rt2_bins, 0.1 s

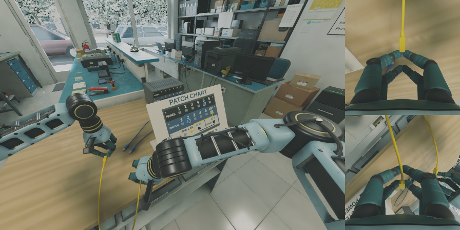R 338 114 943, 23 50 -84, 0 86 51, 0, tips 19 -4 129, 19 5 130, -19 10 130, -19 -13 131. L 436 281 941, 3 1 -100, -20 98 1, 1, tips 19 8 130, 19 -9 130, -19 -5 130, -19 5 130. Base. Camera 140 4 1352, 80 2 -60, 2 -100 0

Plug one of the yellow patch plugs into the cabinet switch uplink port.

0 127 110 129 121 130 126 255 128 128 128 128 128 128 128 128 128 128 128 128 114 116 131 129 128 125 255 128 128 128 128 128 128 128 128 128 128 128 128 128 128 128
